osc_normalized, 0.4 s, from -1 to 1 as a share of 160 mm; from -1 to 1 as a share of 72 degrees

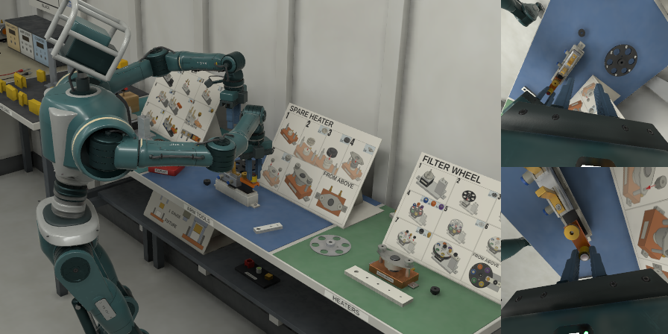R 543 -41 110, 0 0 -100, 100 9 0, 20. L 528 117 235, 1 -1 -100, 70 71 0, 38. Base. Camera -251 -2197 1193, 31 85 -42, 94 -34 1

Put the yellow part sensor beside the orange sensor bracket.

[0.007, -0.003, -0.002, 0.003, 0.001, -0.661, 0.99, 0.000, 0.000, 0.000, 0.000, 0.000, 0.000, 0.30, 0.000, 0.000, 0.000]
